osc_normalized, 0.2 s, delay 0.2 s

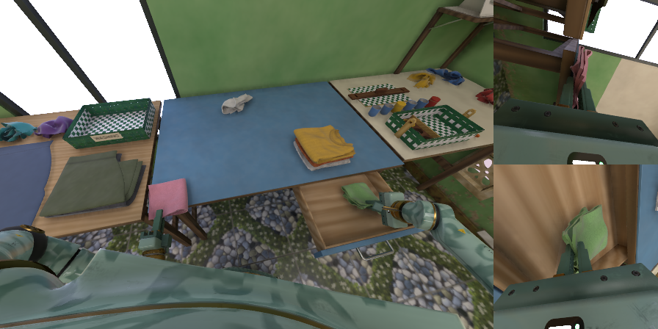R 457 -434 748, 50 12 -86, 84 18 51, 9. L 285 345 788, 95 30 -3, 3 0 100, 10. Base. Head 9 54. Camera 136 11 1369, 58 9 -81, 15 -99 0

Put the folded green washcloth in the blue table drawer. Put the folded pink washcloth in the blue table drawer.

[-0.052, -0.025, -0.045, -0.024, 0.131, -0.001, 0.91, 0.000, 0.000, 0.000, 0.000, 0.000, 0.000, 0.90, 0.000, 0.000, 0.000, 0.000, 0.000]
